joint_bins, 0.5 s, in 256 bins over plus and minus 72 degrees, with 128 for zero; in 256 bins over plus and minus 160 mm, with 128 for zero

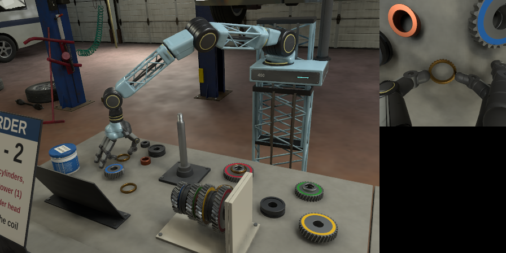R joints 26 74 -25 55 29 56 -21, 762 -536 937, -1 -1 -100, 87 -50 0, 52, tips 0 -39 162, 30 110 168, 0 36 164, -30 111 168. Torso joints 695. Base. Camera 1765 372 1628, -81 -44 -40, -45 89 -7

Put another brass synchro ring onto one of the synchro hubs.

118 110 124 163 135 115 135 61 128 129 127 128 120 132 128 126 127 128 119 133 128 128 128 128
